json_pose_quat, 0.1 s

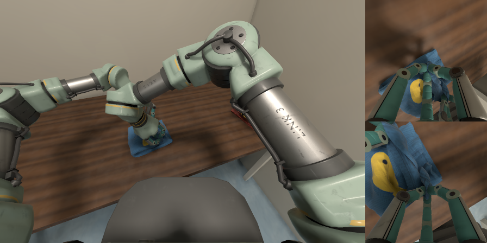R 432 110 861, 25 -22 -94, -59 -81 4, 2, tips 0 -6 147, 8 5 144, -8 8 148. L 558 166 861, 5 -36 -93, 41 -84 35, 3, tips 0 13 144, 7 -1 147, -8 -1 146. Base. Head 0 45. Camera 108 2 1286, 70 0 -71, 0 -100 0
{"right": {"position": [0.432, 0.110, 0.861], "rotation": [0.069, 0.938, -0.302, 0.154], "gripper": 0.002, "thumb": [0.000, -0.006, 0.147], "index": [0.008, 0.005, 0.144], "middle": [-0.008, 0.008, 0.148]}, "left": {"position": [0.558, 0.166, 0.861], "rotation": [0.186, 0.959, 0.213, -0.016], "gripper": 0.003, "thumb": [0.000, 0.013, 0.144], "index": [0.007, -0.001, 0.147], "middle": [-0.008, -0.001, 0.146]}, "base": [0.000, 0.000, 0.000], "head": [-0.001, 0.785]}

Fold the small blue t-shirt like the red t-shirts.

{"right": {"position": [0.434, 0.106, 0.852], "rotation": [0.075, 0.937, -0.301, 0.163], "gripper": 0.043, "thumb": [0.000, 0.027, 0.121], "index": [-0.024, -0.014, 0.114], "middle": [0.030, -0.017, 0.109]}, "left": {"position": [0.559, 0.162, 0.852], "rotation": [0.201, 0.957, 0.211, -0.012], "gripper": 0.040, "thumb": [0.000, -0.013, 0.127], "index": [-0.032, 0.018, 0.109], "middle": [0.030, 0.018, 0.109]}}
